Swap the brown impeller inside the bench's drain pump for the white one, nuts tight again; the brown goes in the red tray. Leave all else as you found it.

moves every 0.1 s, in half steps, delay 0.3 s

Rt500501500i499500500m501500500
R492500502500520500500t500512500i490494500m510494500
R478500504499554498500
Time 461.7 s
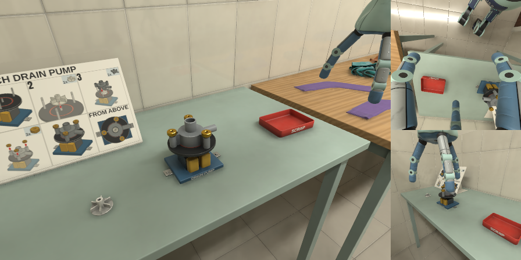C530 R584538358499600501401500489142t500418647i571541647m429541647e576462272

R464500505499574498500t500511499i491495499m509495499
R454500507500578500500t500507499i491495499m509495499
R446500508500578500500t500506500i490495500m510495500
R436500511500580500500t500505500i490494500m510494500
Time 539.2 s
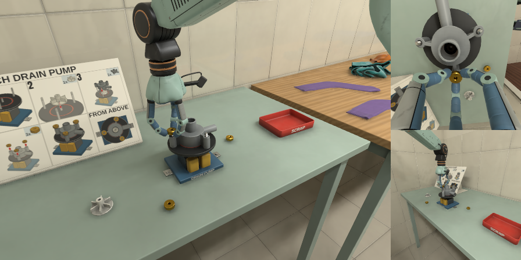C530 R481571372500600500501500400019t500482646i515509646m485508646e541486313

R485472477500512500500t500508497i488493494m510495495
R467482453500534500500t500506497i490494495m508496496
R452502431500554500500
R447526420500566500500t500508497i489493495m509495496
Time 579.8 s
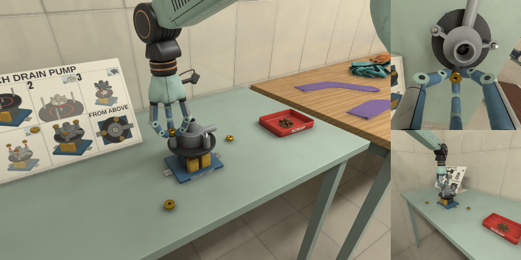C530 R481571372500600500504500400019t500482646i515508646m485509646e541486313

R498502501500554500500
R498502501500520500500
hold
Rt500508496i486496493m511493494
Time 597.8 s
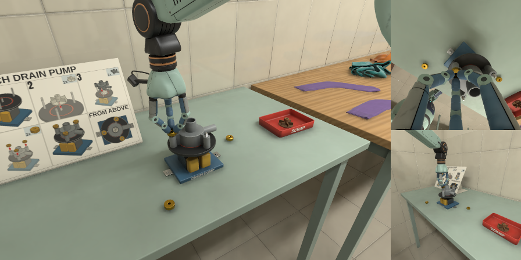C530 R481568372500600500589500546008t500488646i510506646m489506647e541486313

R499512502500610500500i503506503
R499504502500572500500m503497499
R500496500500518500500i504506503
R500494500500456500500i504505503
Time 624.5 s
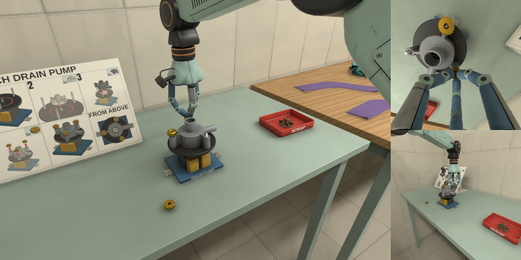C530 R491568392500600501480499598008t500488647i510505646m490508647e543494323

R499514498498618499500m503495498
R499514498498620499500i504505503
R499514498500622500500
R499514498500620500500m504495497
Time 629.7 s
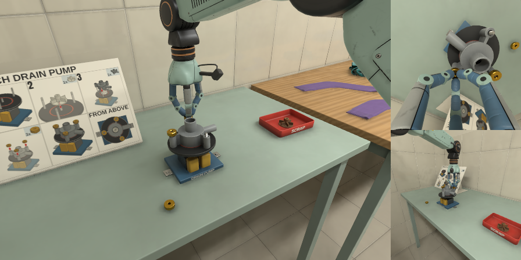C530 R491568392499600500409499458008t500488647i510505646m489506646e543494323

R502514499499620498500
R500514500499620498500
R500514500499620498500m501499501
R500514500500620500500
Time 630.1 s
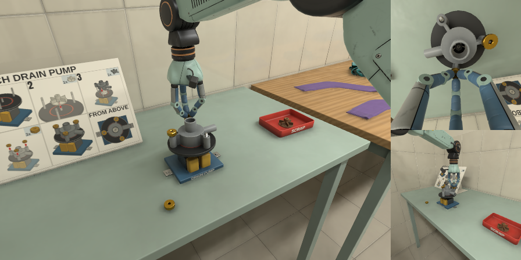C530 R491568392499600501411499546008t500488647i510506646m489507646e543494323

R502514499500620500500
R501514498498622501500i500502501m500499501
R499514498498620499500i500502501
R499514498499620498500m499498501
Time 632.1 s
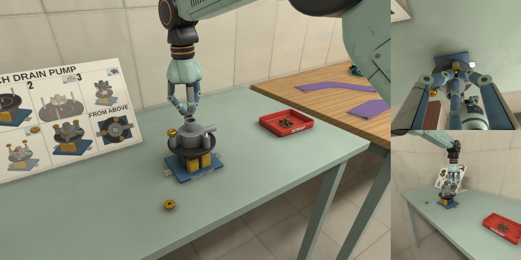C530 R491567392500600500600500503009t500488647i510507647m489505647e542494323

R500500500499382502500
R500500500501382502500
R500500500500384500500
R500500500498382501500
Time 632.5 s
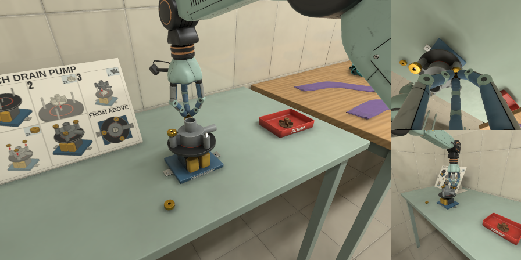C530 R491567392500600500560500580008t500488647i511506647m489506647e543494323

R500502500498390501500
R500510500500432500500
R500518500500482500500
R500514500500546500500
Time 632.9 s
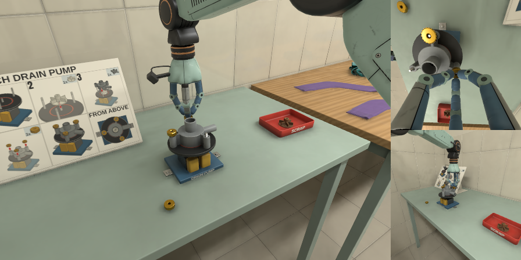C530 R491567392500600500476500597008t500488647i511506647m489506647e543494323

R500514500499596498500
R500514500499616498500
R502512499499620498500
R502512499500620500500i499502501
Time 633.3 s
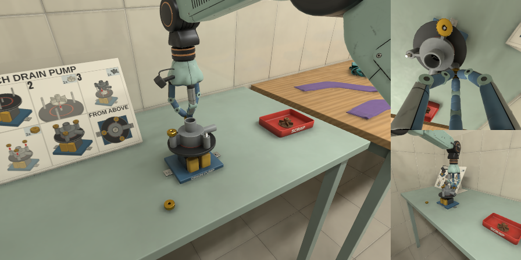C530 R491568392499600501480499598008t500488647i511505646m490506646e542494323

R501512498500622500500i499503501
R501512498500624500500
R499512498498622499500m498500501
R501512498498620499500
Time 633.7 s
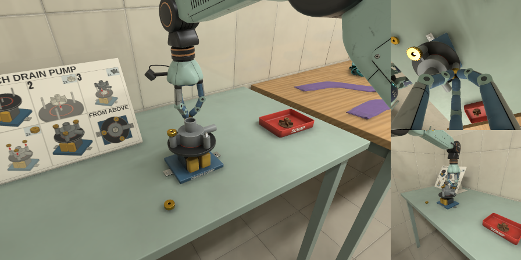C530 R491568392499600501563500577008t500488647i511504646m490506646e543494323

R501512498500620500500i498504501m498499502
R501512498500622500500
R499510498498612499500m497499502
R499502498498572499500
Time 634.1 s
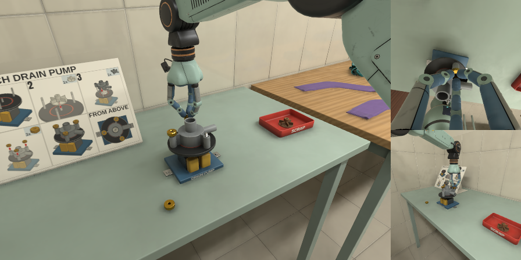C530 R491568392500600500600500509008t500488647i511504646m491506646e542494323

R498494499500520500500t500495500i504508502m489502502
R498492501500466500500t500488500i512511501m482506501
R500494500500422500500i511505500m487507500
R500498500500406500500i508501499m495504499
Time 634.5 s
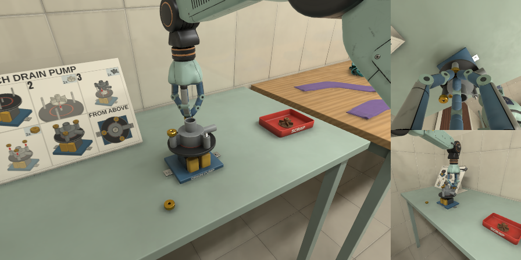C530 R491568392500600500579500439007t500488647i509508647m490506647e543494323

R500498500500402500500i504498499
R500498500498402501500
R500496500498402501500m501500500
R500498500500400500500
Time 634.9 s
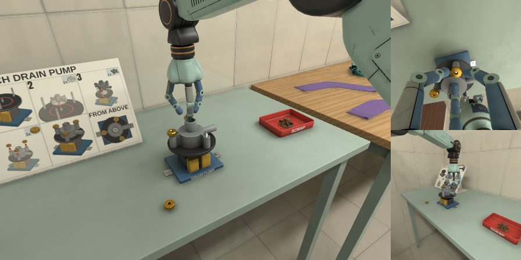C530 R491567392500600500600500491033t500476647i520513647m478512647e543494323

R500498500500402500500
R500498500498402501500
R500498500498410501500
R500500500500442500500
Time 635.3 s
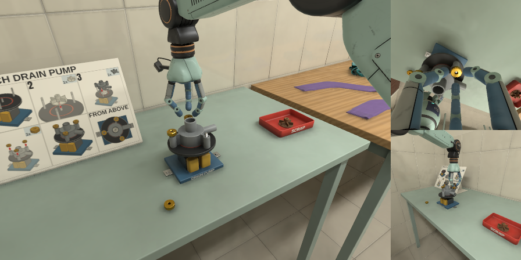C530 R491566392500600500579500562032t500476647i521512646m479512647e543494323

R500500500500480500500
hold
R500500500500500500500
hold
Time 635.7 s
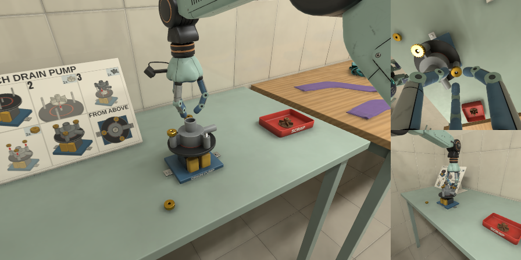C530 R491566392500600500538500593032t500476647i521512646m479512647e543494323

hold
R500512500
R501522502
R501526502
R502526499
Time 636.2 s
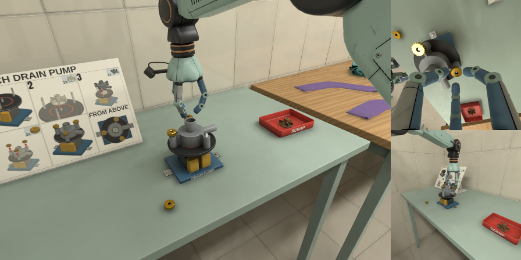C530 R491567392500600500537500593032t500476647i521512646m479512647e543494323

R502516499
R500504500
Rt500505500i496498500m505498500
hold
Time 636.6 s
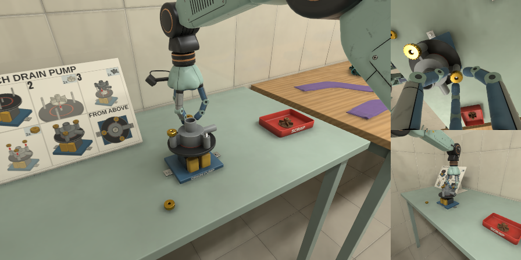C530 R491571392500600500537500593032t500476647i521512646m479512647e542494323

Rt500505500i496498500m505497500
Rt500505500i496497500m505497500
Rt500505500i499499500m501499499
Rt500504498i494496497m507496496
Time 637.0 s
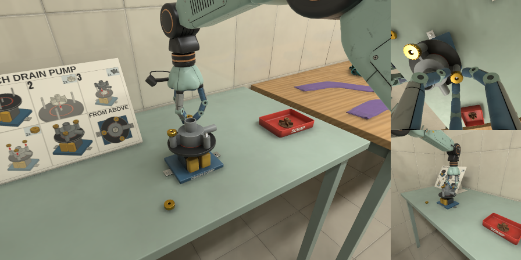C530 R491572392500600500537500593024t500480647i518511647m483510647e542494323

Rt500510494i486492492m515492491
Rt500515491i479488487m522488486
R500500500500506500500
R501500502500538500500m521489488
R501500502500574500500i479490488
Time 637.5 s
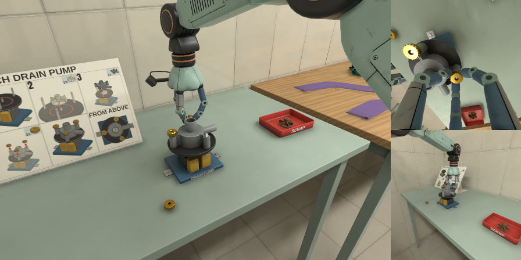C530 R491572392500600500537500593020t500483646i517509646m484509646e542494323

R500498500500588500500i478492489
R498498501502590499500i478494489m518486489
R499500502502592499500i476495488m516484489
R501500502500586500500
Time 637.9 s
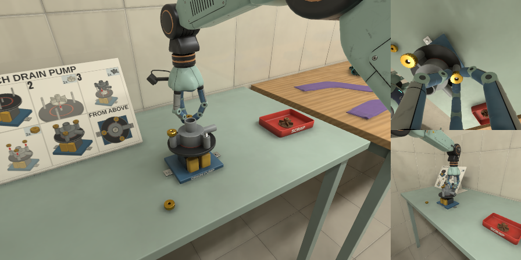C530 R491572392500600500568500573018t500484645i518506645m487511645e542495323

R501498502500556500500i476498488m515481488
hold
Ri475500488m513479488
Ri476501489m513478488
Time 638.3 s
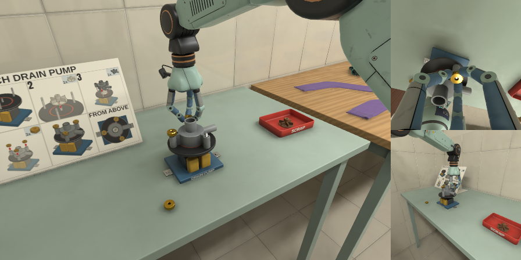C530 R491572392500600500598500519019t500484645i518504645m489513646e542495324

Rt500511495i482498492m513485491
Rt500504498i494500498m504494498
Rt500499500i501500500m500501500
Rt500497500i503502500m497502500
Rt500497500i503502500m497502500
Ri502502500
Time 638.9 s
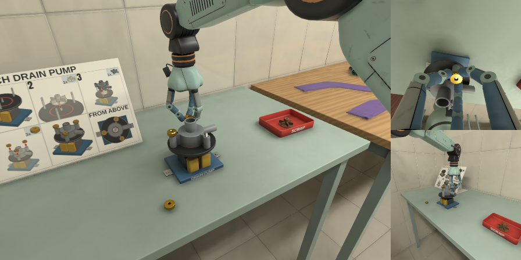C530 R491572392500600500599500515019t500483646i517504645m488513646e542495324

Ri501501500
Rt500498500i500503501m496499500
R500496500t500497500i501505501m494498500
R500476500500498500500t500497501i501505501m494498500
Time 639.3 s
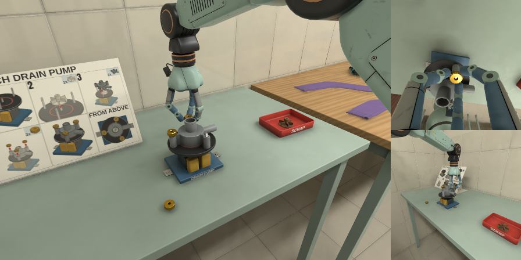C530 R491572392500600500599500515027t500479646i521506645m485516646e542495324

R498450494500488500500t500497501i501504501
R494428475500458500500m498499500
R489422449500426500500
R483446413500412500500i500501500
R477480388498410499500
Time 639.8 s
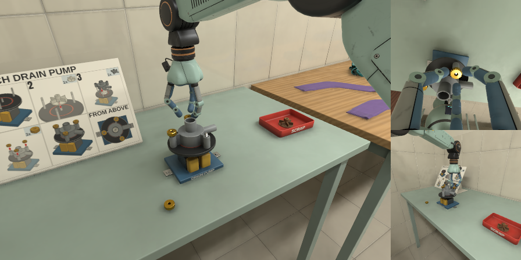C530 R491564391500600500597500523033t500476647i521511646m479513646e543492321

R476502378498410499500
R474520378498410501500
R475542382498408501500
R479562396498410499500
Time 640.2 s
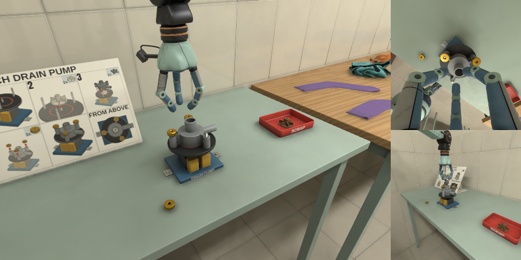C530 R487555371500600501563499578034t500475647i521512647m479513646e547479307

R483586413498410499500
R487600437498412501500
R492604459496408501500
R496592478496410501500
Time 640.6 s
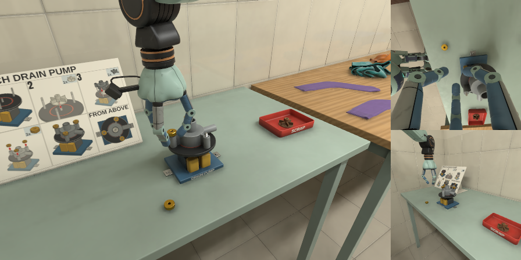C530 R482566347500600501499499600034t500475647i521512647m479513646e549475299

R497572490498408501500
R499548496500416500500
R502526499500448500500
R502508501500482500500
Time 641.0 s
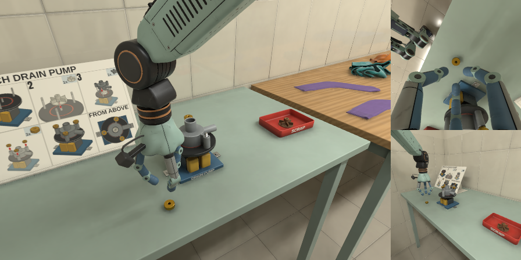C530 R480587339500600500435500576034t500475647i521512647m479513646e543478302

R500500500
hold
hold
hold
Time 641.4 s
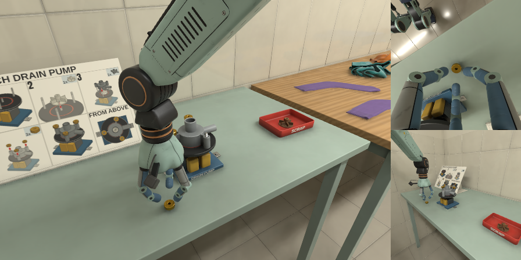C530 R480592339500600500414500552034t500475647i521512647m479513646e542479303

R498520501
R498542501
R499548502
R501536502t500505500i496498500m504497500
